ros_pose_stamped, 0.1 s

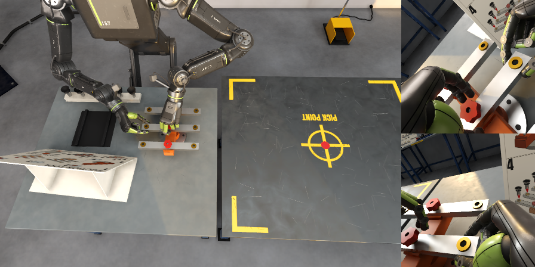R 431 107 81, 2 84 -54, 100 -2 -1, 14, tips 15 26 124, 15 64 125, 6 45 62, -10 43 56, -22 42 51. L 425 213 105, -1 0 -100, -95 33 1, 45, tips 15 -17 124, 24 -77 125, 7 -77 125, -10 -40 66, -21 -39 59. Base. Camera 897 385 965, -45 -4 -89, -5 100 -3
right_pose: {position: {x: 0.4305, y: 0.1071, z: 0.0810}, orientation: {x: -0.629, y: -0.612, z: -0.340, w: 0.336}}
right_gripper: {position: 0.0138}
right_thumb: {thumb_x: 0.0149, thumb_y: 0.0255, thumb_z: 0.1237}
right_index: {index_x: 0.0151, index_y: 0.0637, index_z: 0.1250}
right_middle: {middle_x: 0.0064, middle_y: 0.0449, middle_z: 0.0624}
right_ring: {ring_x: -0.0105, ring_y: 0.0430, ring_z: 0.0556}
right_little: {little_x: -0.0218, little_y: 0.0415, little_z: 0.0512}
left_pose: {position: {x: 0.4254, y: 0.2129, z: 0.1046}, orientation: {x: 0.580, y: -0.815, z: -0.002, w: 0.004}}
left_gripper: {position: 0.0452}
left_thumb: {thumb_x: 0.0152, thumb_y: -0.0168, thumb_z: 0.1244}
left_index: {index_x: 0.0237, index_y: -0.0773, index_z: 0.1254}
left_middle: {middle_x: 0.0067, middle_y: -0.0768, middle_z: 0.1248}
left_ring: {ring_x: -0.0098, ring_y: -0.0402, ring_z: 0.0658}
left_little: {little_x: -0.0211, little_y: -0.0392, little_z: 0.0593}
base: {forward: 0.0000, left: 0.0000, turn_left: 0.000}

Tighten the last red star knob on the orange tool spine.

right_pose: {position: {x: 0.4307, y: 0.1072, z: 0.0812}, orientation: {x: -0.630, y: -0.612, z: -0.340, w: 0.337}}
right_gripper: {position: 0.0003}
right_thumb: {thumb_x: 0.0205, thumb_y: 0.0615, thumb_z: 0.1087}
right_index: {index_x: 0.0214, index_y: 0.0337, index_z: 0.1111}
right_middle: {middle_x: 0.0063, middle_y: 0.0450, middle_z: 0.0624}
right_ring: {ring_x: -0.0107, ring_y: 0.0433, ring_z: 0.0552}
right_little: {little_x: -0.0209, little_y: 0.0406, little_z: 0.0519}
left_pose: {position: {x: 0.4264, y: 0.2124, z: 0.1044}, orientation: {x: 0.748, y: -0.663, z: -0.002, w: 0.000}}
left_gripper: {position: 0.0396}
left_thumb: {thumb_x: 0.0152, thumb_y: -0.0208, thumb_z: 0.1244}
left_index: {index_x: 0.0237, index_y: -0.0723, index_z: 0.1255}
left_middle: {middle_x: 0.0067, middle_y: -0.0728, middle_z: 0.1258}
left_ring: {ring_x: -0.0099, ring_y: -0.0399, ring_z: 0.0658}
left_little: {little_x: -0.0210, little_y: -0.0397, little_z: 0.0586}
base: {forward: 0.0000, left: 0.0001, turn_left: 0.000}
